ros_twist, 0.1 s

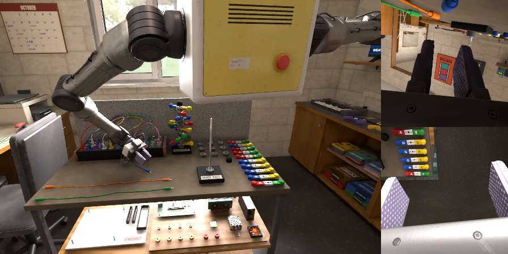R 366 -420 471, 0 0 -100, 0 -100 0, 94. L 317 278 63, -61 -61 -50, 71 -71 0, 25. Camera -514 268 528, 91 -23 -36, -25 -97 -1

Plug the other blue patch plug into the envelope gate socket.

right_twist: {linear: {x: 0.000, y: 0.000, z: 0.000}, angular: {x: 0.00, y: 0.00, z: 0.00}}
right_gripper: {position: 0.094}
left_twist: {linear: {x: -0.005, y: 0.007, z: -0.121}, angular: {x: 0.00, y: 0.00, z: 0.00}}
left_gripper: {position: 0.025}
